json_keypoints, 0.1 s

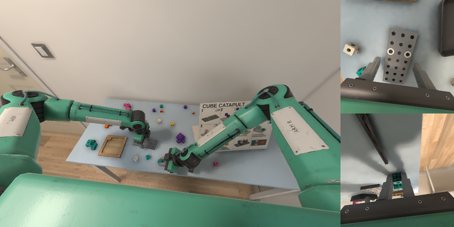R 354 82 796, 8 67 -74, -99 12 1, 19. L 460 201 816, 0 1 -100, 99 -13 0, 74. Base. Head 6 50. Camera 132 10 1487, 64 7 -77, 11 -99 0
{"right": {"points": [344.7, 1.9, 884.8, 373.5, 79.5, 795.8, 334.7, 84.4, 796.1]}, "left": {"points": [460.2, 200.0, 935.9, 506.4, 194.8, 815.7, 413.0, 206.7, 816.1]}, "base": [0.0, 0.0, 0.000], "head": [0.108, 0.873]}

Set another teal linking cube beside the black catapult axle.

{"right": {"points": [345.7, 1.6, 885.0, 379.5, 78.6, 795.9, 330.7, 84.7, 796.2]}, "left": {"points": [460.3, 200.0, 935.9, 488.6, 197.2, 815.8, 430.9, 204.5, 816.0]}, "base": [0.0, 0.1, 0.000]}
